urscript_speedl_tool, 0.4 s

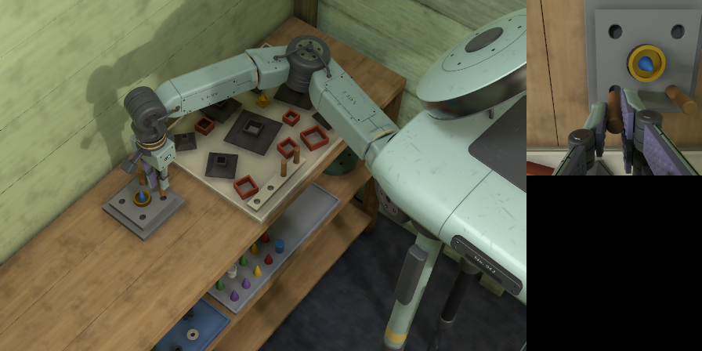R -243 1396 995, 0 100 0, -77 0 64, 11. Base. Camera 2247, -1 81 58, 100 1 0

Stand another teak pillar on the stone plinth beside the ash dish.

speedl(in_tool([0.003, 0.000, 0.014, 0.00, 0.00, 0.00]), a=5)
rq_move(254)
set_base([0.000, 0.000, 0.000])
